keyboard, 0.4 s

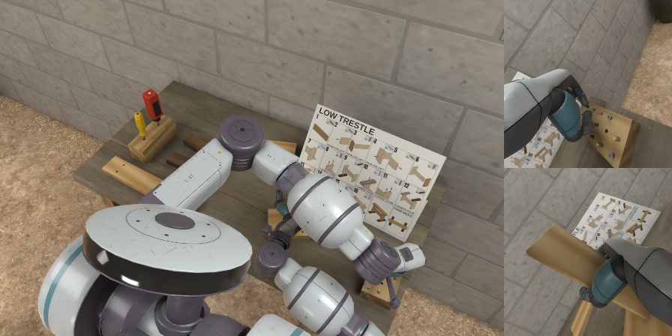R 75 1070 814, -17 1 98, 98 0 17, 25, tips 22 29 150, 29 81 151, 6 67 151. L 355 1134 567, -3 96 27, -91 8 -40, 4, tips 25 -41 133, 27 -75 135, 8 -55 93. Base. Camera 1222, -3 77 64, 100 4 0

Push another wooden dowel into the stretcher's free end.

R> x15 L> d1 f6 s1
